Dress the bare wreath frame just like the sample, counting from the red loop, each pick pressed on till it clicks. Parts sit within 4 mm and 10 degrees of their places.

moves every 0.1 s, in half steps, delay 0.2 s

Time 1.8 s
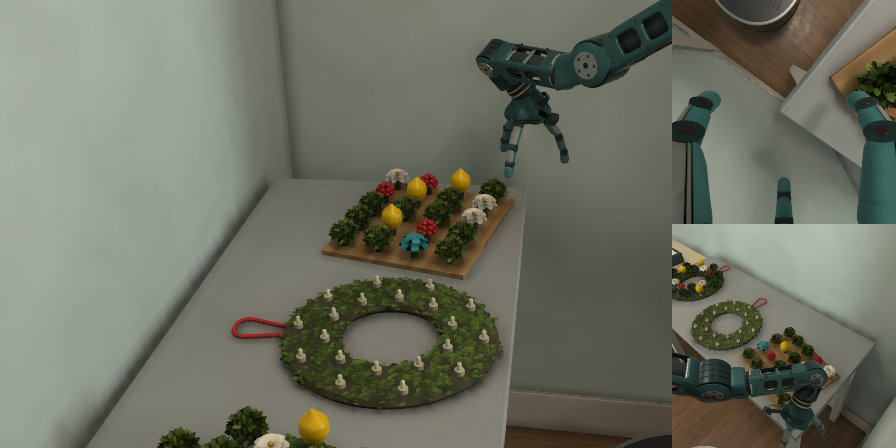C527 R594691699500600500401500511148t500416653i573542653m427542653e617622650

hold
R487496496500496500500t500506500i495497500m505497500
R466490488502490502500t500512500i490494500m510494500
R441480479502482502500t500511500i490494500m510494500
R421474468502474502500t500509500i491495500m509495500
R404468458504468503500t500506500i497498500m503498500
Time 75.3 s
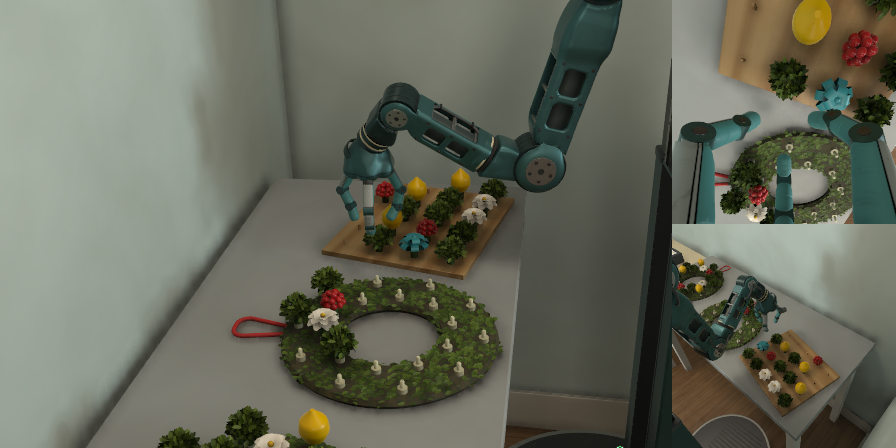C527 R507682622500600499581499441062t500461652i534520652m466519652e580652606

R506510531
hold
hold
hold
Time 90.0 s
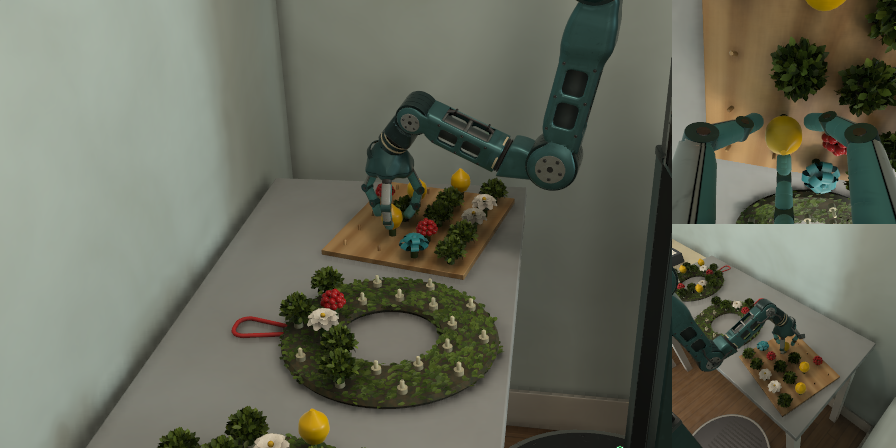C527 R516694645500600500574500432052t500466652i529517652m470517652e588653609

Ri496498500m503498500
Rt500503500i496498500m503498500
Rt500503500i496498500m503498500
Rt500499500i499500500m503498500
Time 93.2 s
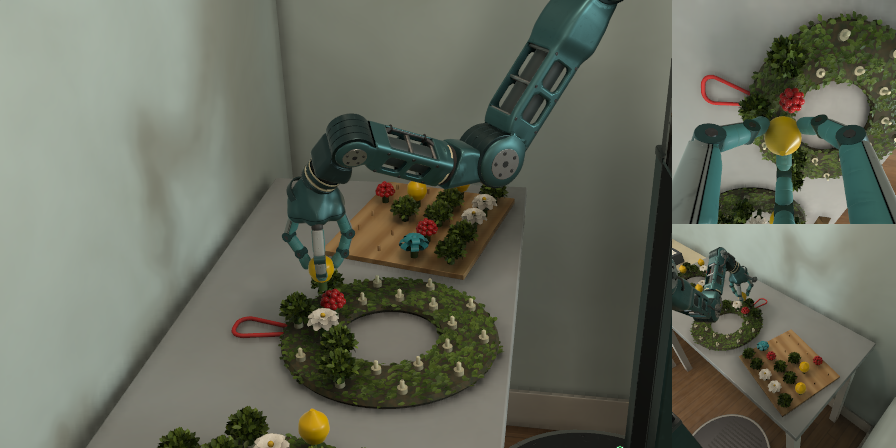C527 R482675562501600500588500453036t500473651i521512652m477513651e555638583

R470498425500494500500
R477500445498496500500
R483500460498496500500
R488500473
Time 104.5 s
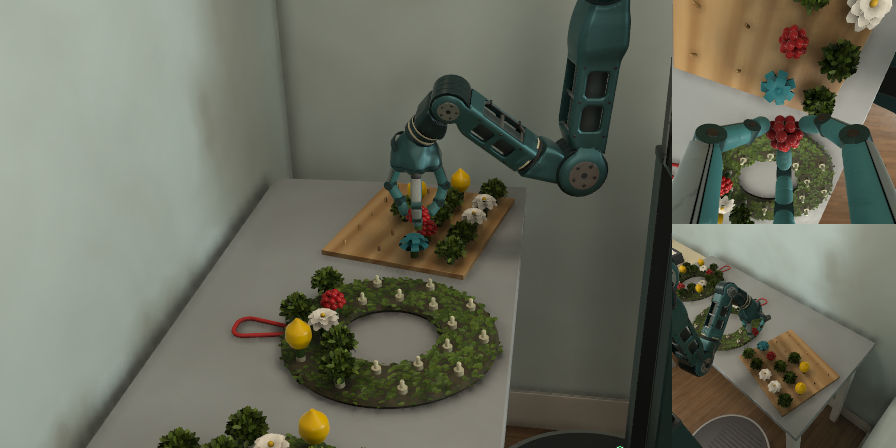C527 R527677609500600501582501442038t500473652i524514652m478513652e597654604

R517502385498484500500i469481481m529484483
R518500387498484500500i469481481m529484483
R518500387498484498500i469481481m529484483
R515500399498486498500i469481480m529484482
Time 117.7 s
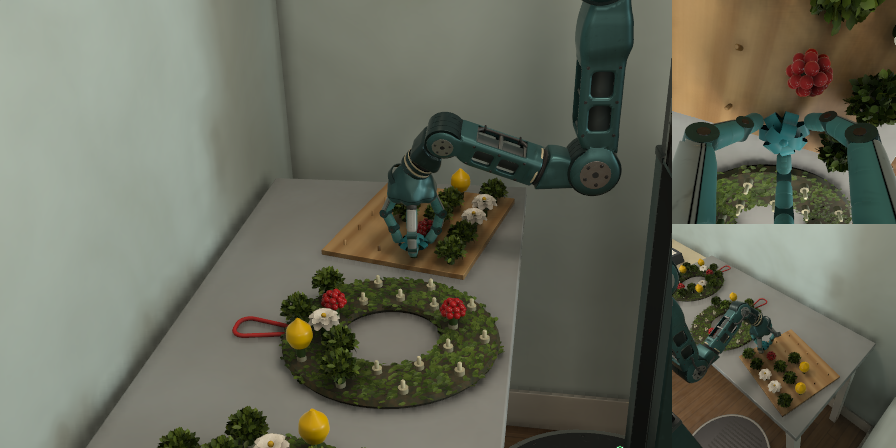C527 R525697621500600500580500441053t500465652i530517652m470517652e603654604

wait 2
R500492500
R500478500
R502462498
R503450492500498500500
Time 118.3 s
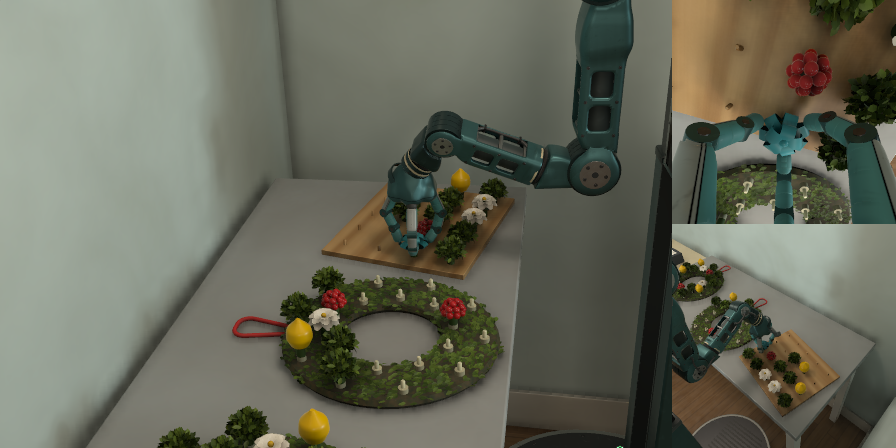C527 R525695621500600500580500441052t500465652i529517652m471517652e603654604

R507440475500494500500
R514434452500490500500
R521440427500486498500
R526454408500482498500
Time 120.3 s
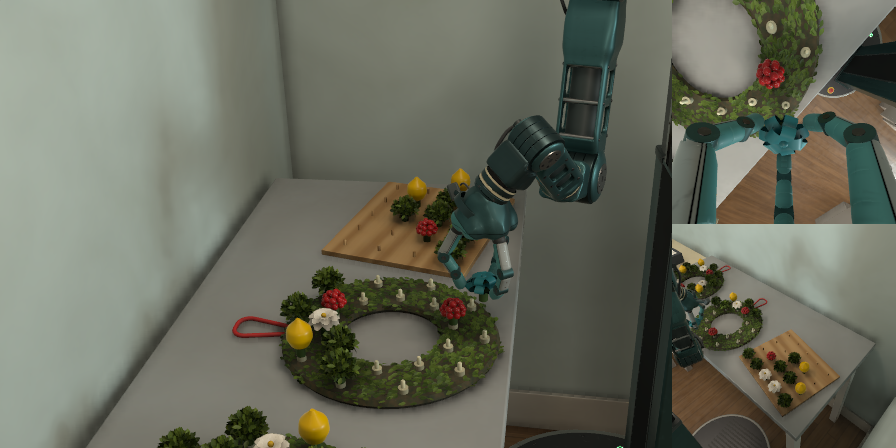C527 R547676546499600500599501489051t500466652i529517652m472516652e593653592

R500500500i497497499m503497499
R500502500498500498500i497497499m503497499
R502506500494500499500i497497499m503497499
R504514501492500499500i497497499m503497499
R504526503492500499500i498497499m503497499
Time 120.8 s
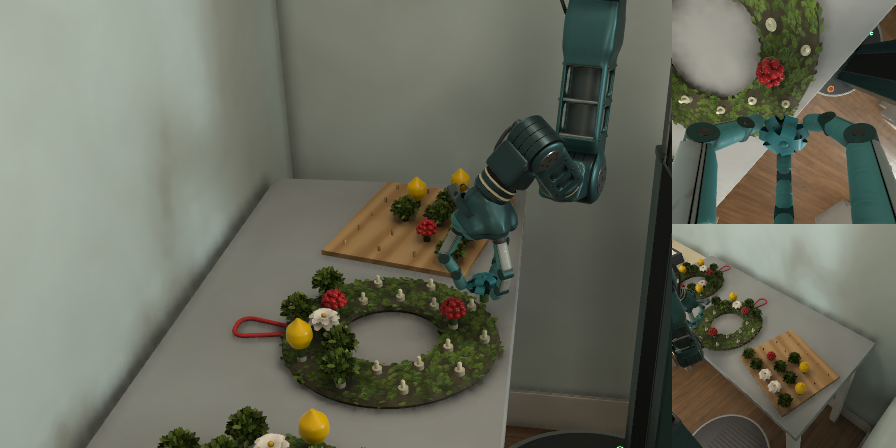C527 R547676545500600499599500489050t500466652i529516652m472516652e593653592

R502538504492500499500i498497499m503497499
R500552502496500499500i498497499m503497499
R500552500i498497499m503497499
R500544500i498497499m503497499
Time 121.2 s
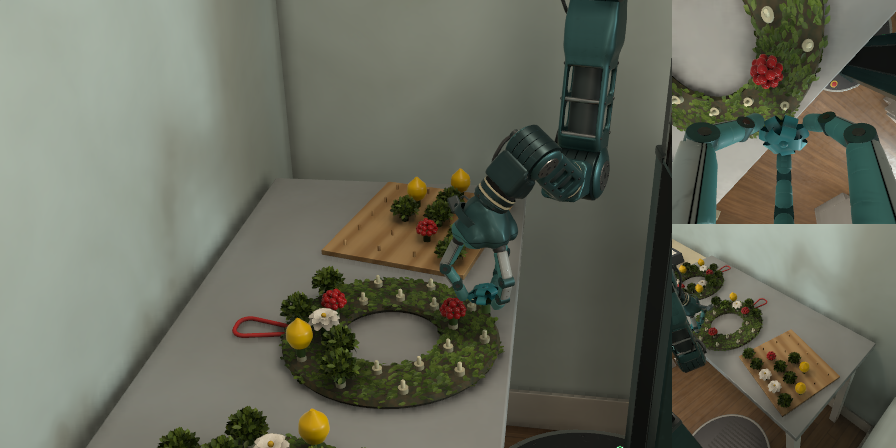C527 R548684546501600493599498489050t500466652i529516652m472516652e597654598

R500532500i497497499m503497499
R500524500t500504499i497497499m503497499
R500514500i497496499m503496499
Rt500503499i497497499m504496499
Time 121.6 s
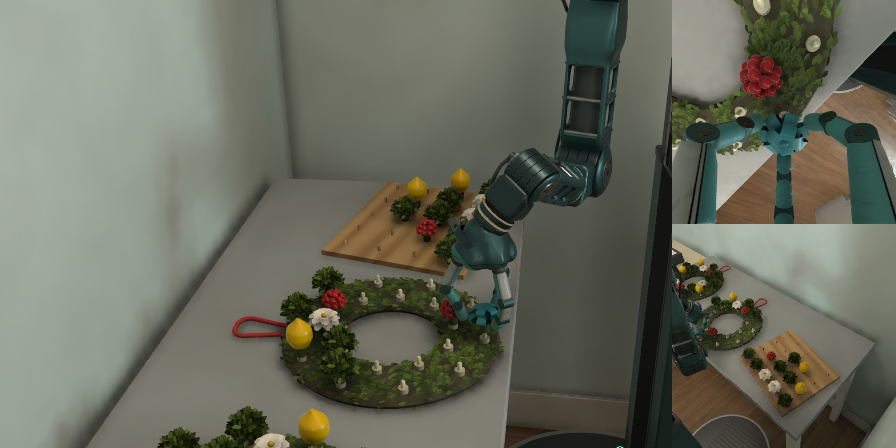C527 R548691546501600493599498489052t500466652i529517652m471517652e598654600

R500508502i497497500m505496499
Ri497497500m505496499
Ri497497500m505496499
R500504502i496496499m505496499
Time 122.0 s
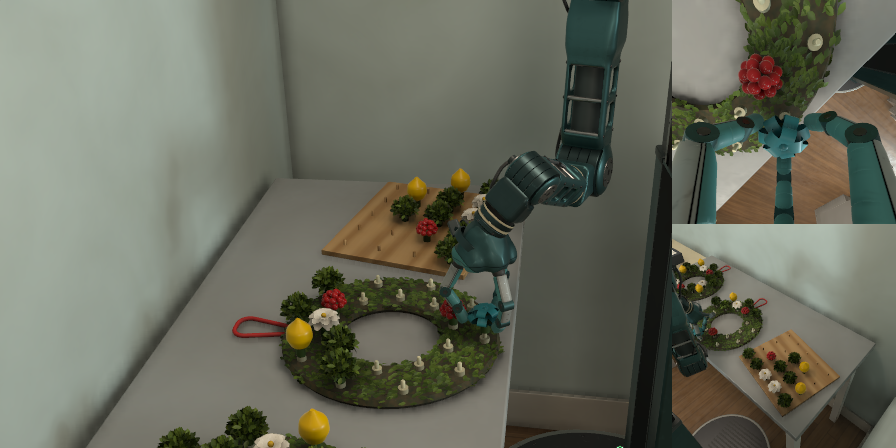C527 R548691545501600493599498489053t500466652i530517652m470517652e598654601

R500500502i496496499m505496499
R500498502i496496499m505495499
R496500502i496496499m505495499
R496498501i496496499m505495499
R499498496i496496499m505495499
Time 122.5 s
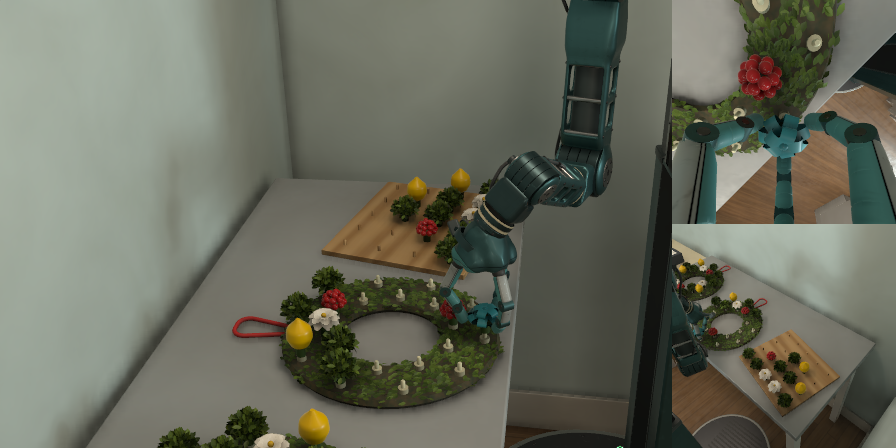C527 R548691546501600493599498489053t500466652i530517652m470517653e598654601

Ri496496499m505495498
R504500498i496496499m505495498
R504500499i496496499m505495498
R504500501i496496499m505496499
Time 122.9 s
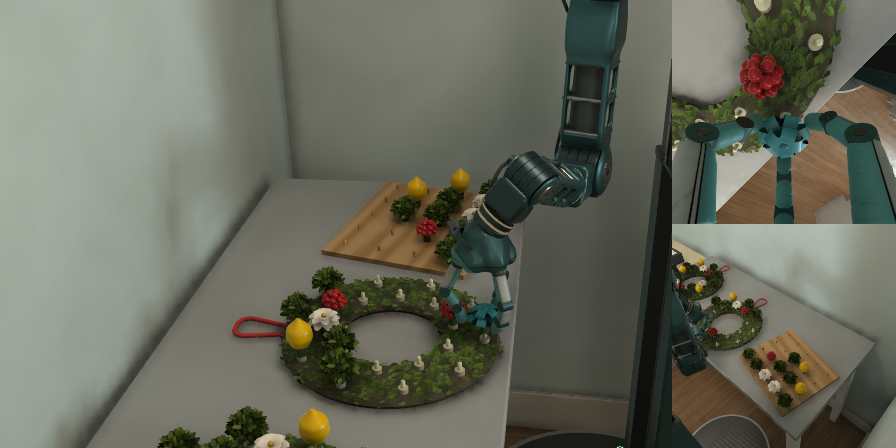C527 R548691545501600493599498489053t500466652i530517652m470517653e598654600

R502500504i496496499m505496499
R501500504i496496499m505495499
R499500504i496496499m505495498
R496500502i496496499m505495498
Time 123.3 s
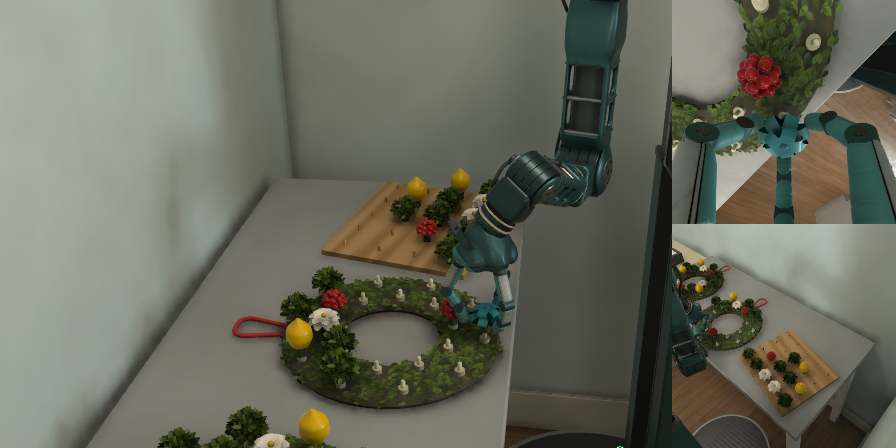C527 R548691546501600493599498489053t500466652i530517652m470517653e599654601

R496500501i496496499m505495498
R496500499i495496499m505495498
R500502498i495496499m505495498
R502506498i495496498m505495498
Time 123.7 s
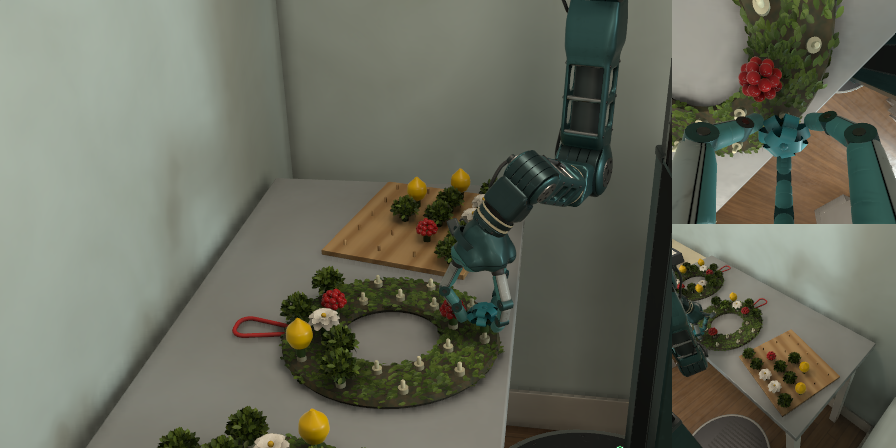C527 R548691546501600493599498489053t500466652i530517653m470517653e599654601

R504506498i495496498m505495498
R502504500i495497498m505495498
Rt500503500i496497499m505495499
R500500500i496497499m505495499
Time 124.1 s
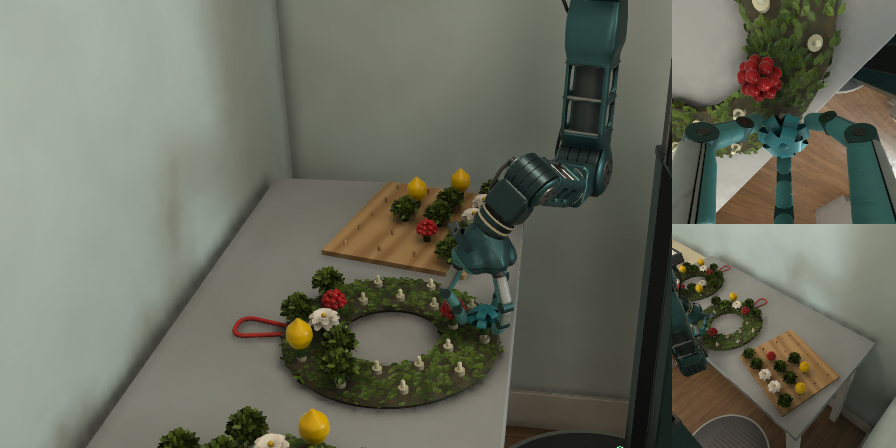C527 R548692546501600493599498489053t500465652i530517652m470517652e599654601

Ri496497499m505495499
R500502500t500507498i491494497m509493496
R500506500t500508498i490493497m511492496
R500510500i489493497m511492496
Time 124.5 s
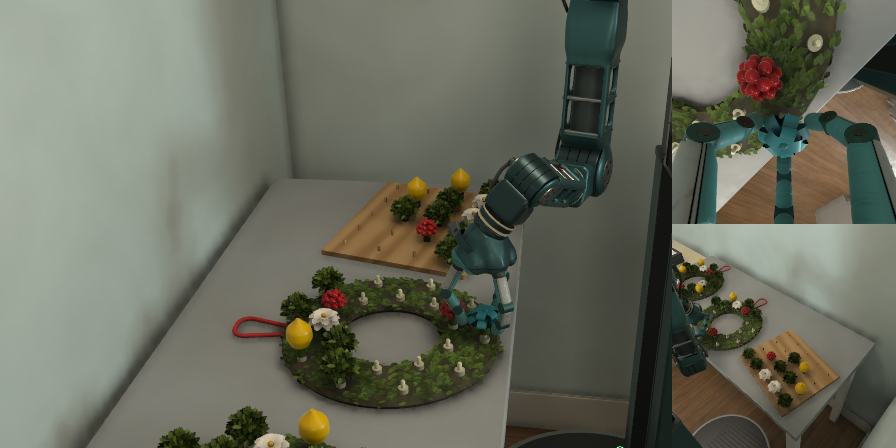C527 R548692546501600493599498489053t500465652i530517652m470517653e599654601

R500512500i490493497m510492496
R500512500i490493497m510492496
R500510500i490493496m510492496
R500510500i490493497m510492497
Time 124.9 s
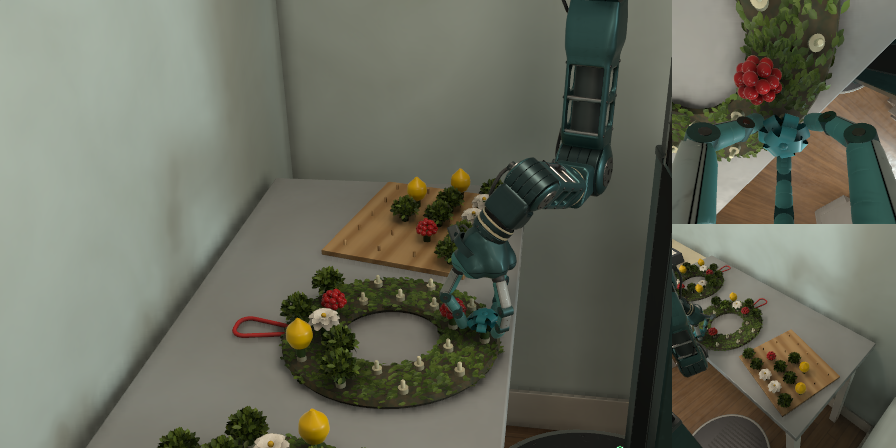C527 R548694546501600493599498489052t500466652i530517652m471517652e599654601

Ri490493497m510492497
R500506498i490493497m510492497
R500500498i490493497m510492497
R500496498i490493497m510492497
R500492498i489493497m510492497
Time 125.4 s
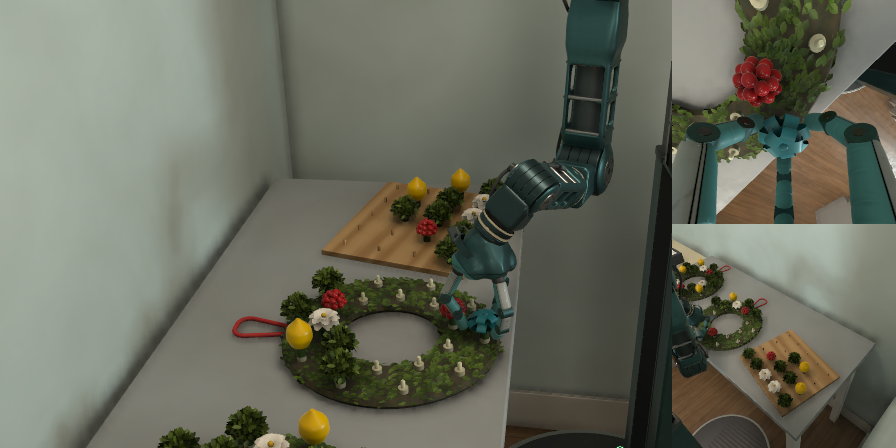C527 R548695546501600493599498489052t500466652i530517652m471517652e599654601

R500492498i489493496m510492496
Rm510492496
R500494500i490493496m510492496
Ri490493496m510492496
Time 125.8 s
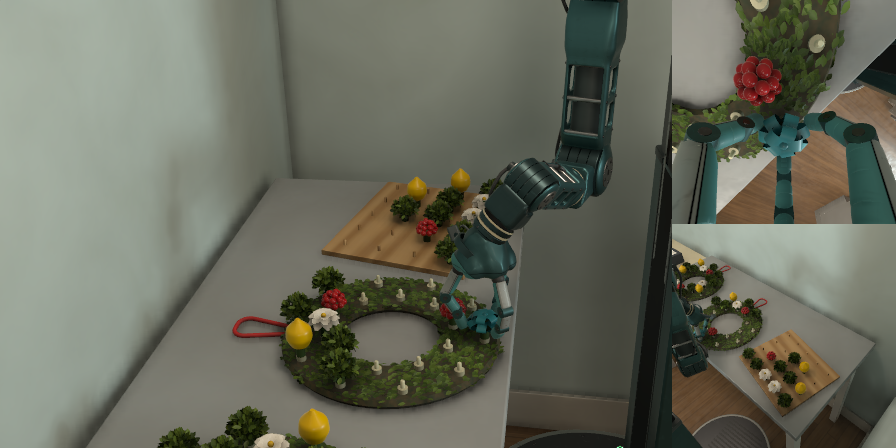C527 R548694546501600493599498489052t500466652i530517653m471517652e599654601

Ri490493496m510492496
Ri490493496m510492496
Rt500505499i493495498m507495498
R500500500t500501500i498499500m502499500
Rt500499500i501500500m499500500
Rt500499500i501501500m499501500
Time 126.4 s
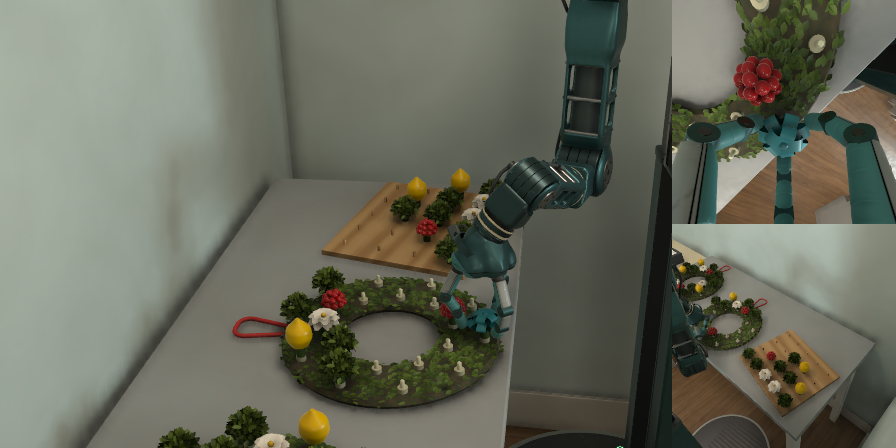C527 R548694545501600493599498489053t500465652i530517653m470517653e599654601

R500494502t500498499i502501499m499501499
R500478502t500497500m498501500
R495462509500502500500t500497500i502501500m497502500
R483454528500510500500i503501500
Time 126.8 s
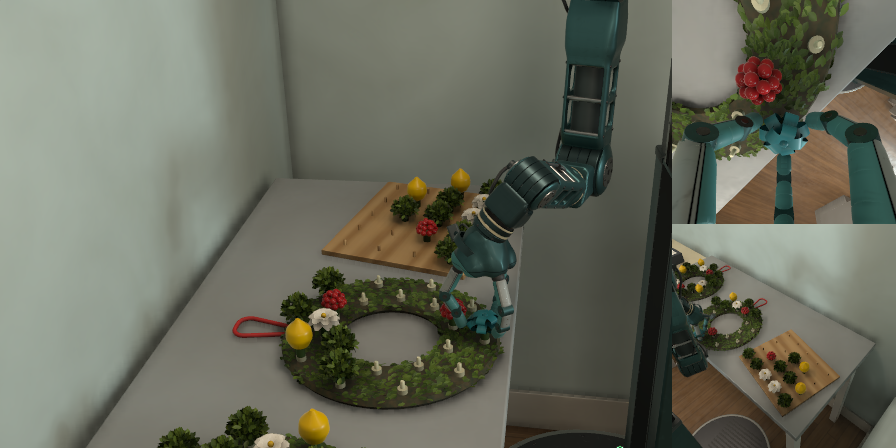C527 R548693546501600493599498489057t500463652i532518653m468518653e599654601

R471460554502518498500i502501500
R460474580502526498500
R456488598502532498500
R460496610504534498500
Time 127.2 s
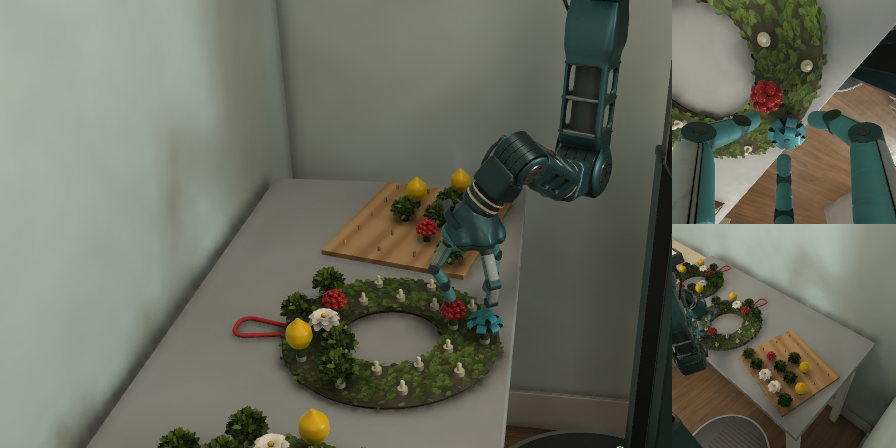C527 R543684553501600493598497480062t500461652i534520653m466520653e598654600

R464500613504534499500
R472500612504534499500
R481502615504534499500
R489502616504534499500
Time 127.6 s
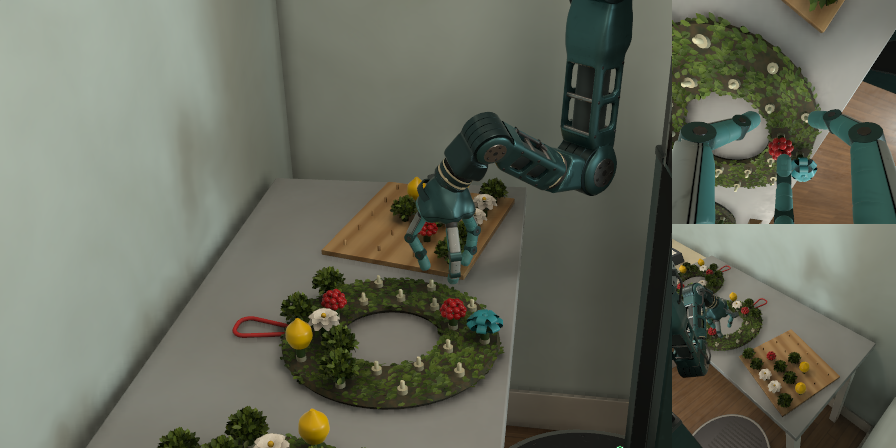C527 R535683576501600494590496457062t500461652i534520653m466520653e600654603

R495502618504534499500
R501500617504532499500
R509500616504532499500
R517500617504534499500
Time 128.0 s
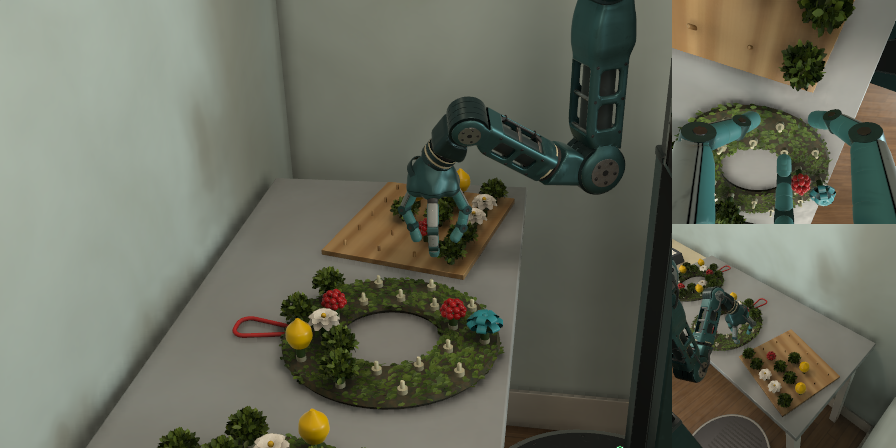C527 R533684600501600495577496436062t500461652i534520653m466520653e604654605

R523502614504534499500
R531502613504532499500
R537500612504532499500
R544500609504534499500
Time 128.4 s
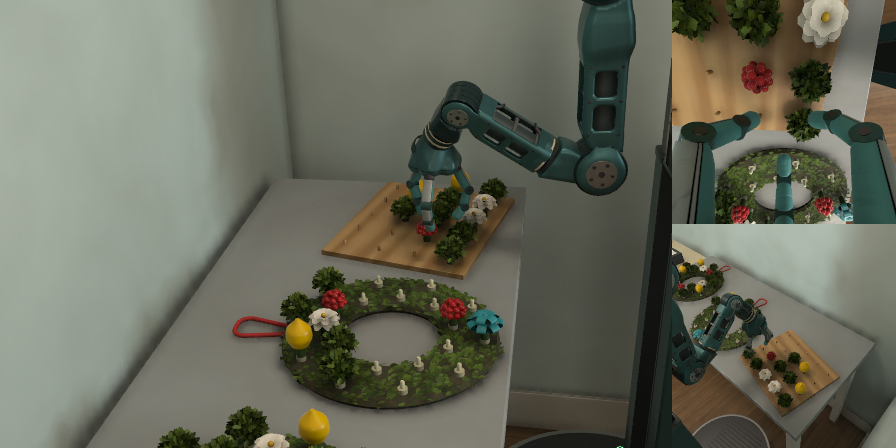C527 R537683624500600496560496420063t500461652i534520653m466520653e606654603

R548500607504534499500
R556502604504534498500
R563502599504532498500
R569502594504534498500
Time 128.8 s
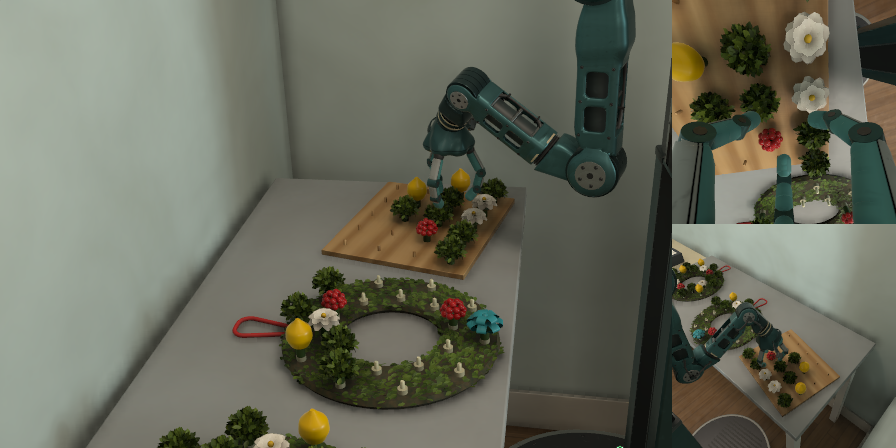C527 R546683647499600497539497408063t500461652i534520653m466520653e605654602

R572500588504534499500
R575500581504532499500
R571502569504530499500
R559500553504524498500
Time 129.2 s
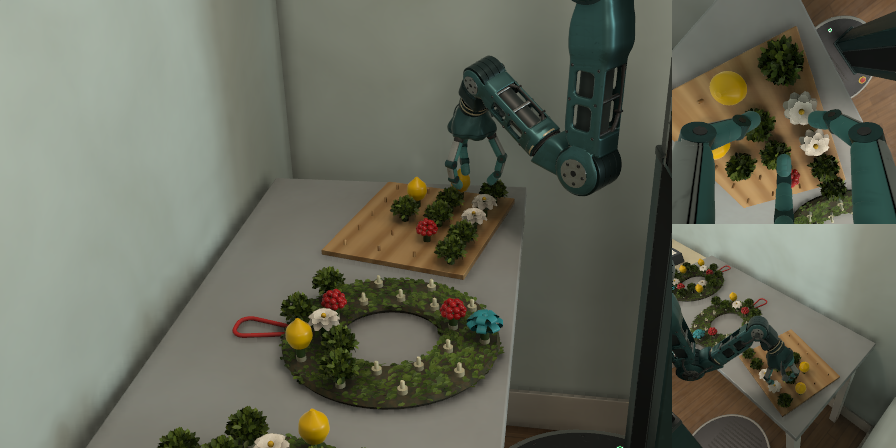C527 R561683666499600498515498401063t500461652i534520653m466520653e602654603

R545500535502518498500
R522500517
hold
R500500500
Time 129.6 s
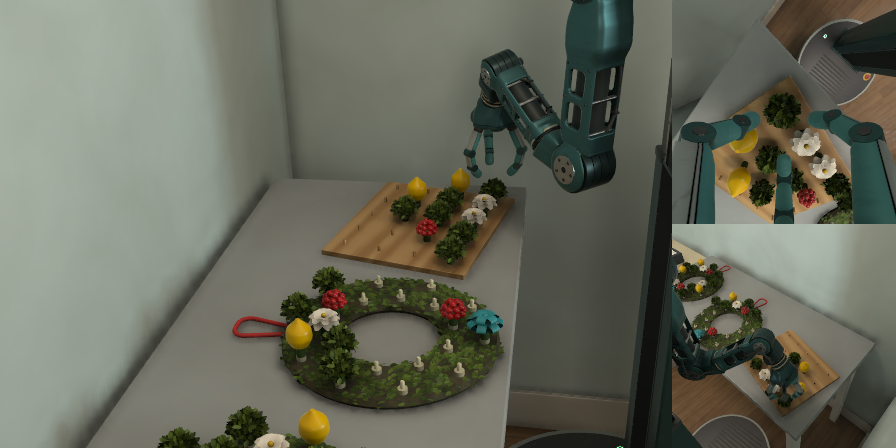C527 R573684676499600499500499400063t500461652i534520653m466520653e600654605

R500500500502500500500
hold
hold
R500518500
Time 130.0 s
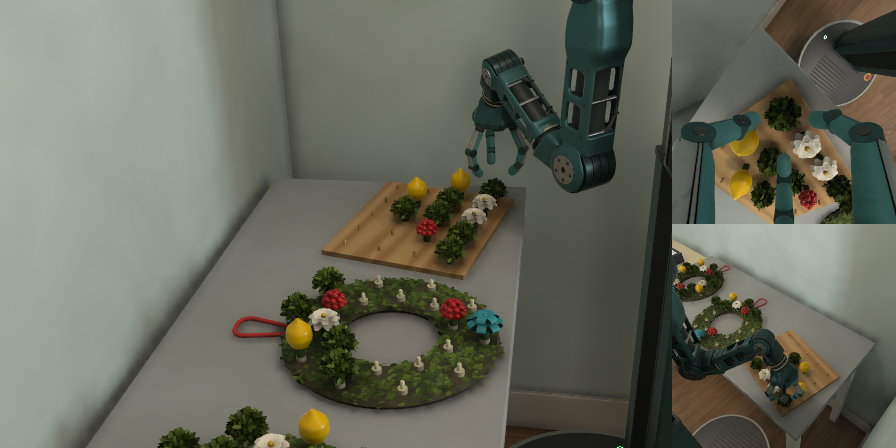C527 R573684676500600500499500400063t500461652i534520653m466520653e600654605

R500538500
R500550500
R500550500
R500540500
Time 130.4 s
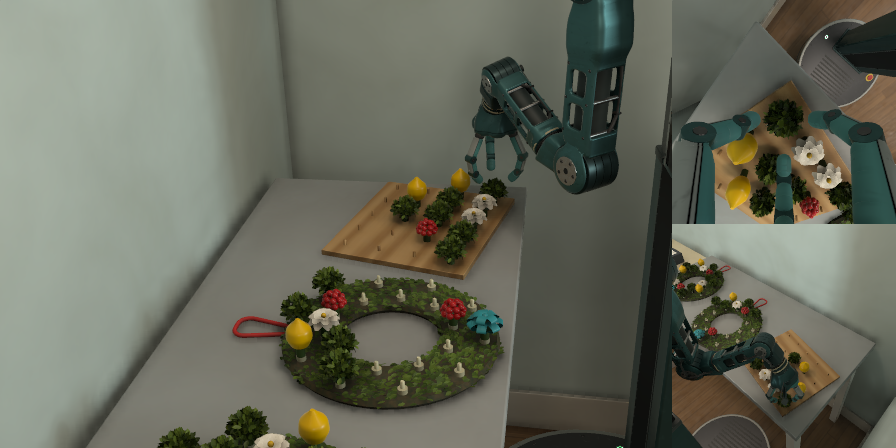C527 R573688676500600500500500400063t500461652i534520653m466520653e601654604

R500528500
R500514500
hold
hold
